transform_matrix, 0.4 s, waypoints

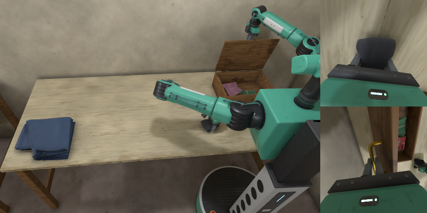R 772 -41 369, 0 0 -100, -100 -5 0, 10. L 316 249 13, -1 5 -100, 99 16 0, 61. Base. Camera -552 677 1169, 67 -6 -74, -6 -100 3
right matrix: 0.053 -0.999 -0.004 0.772 -0.999 -0.053 0.001 -0.041 -0.001 0.004 -1.000 0.369; gripper: 0.010
left matrix: -0.156 0.988 -0.008 0.316 0.987 0.156 0.049 0.249 0.049 0.000 -0.999 0.013; gripper: 0.061
base: 0.000 0.000 0.000

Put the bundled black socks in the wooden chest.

right matrix: 0.050 -0.999 -0.001 0.771 -0.999 -0.050 0.000 -0.041 0.000 0.001 -1.000 0.371; gripper: 0.007
left matrix: -0.155 0.988 -0.010 0.316 0.987 0.156 0.049 0.249 0.050 -0.003 -0.999 0.013; gripper: 0.049
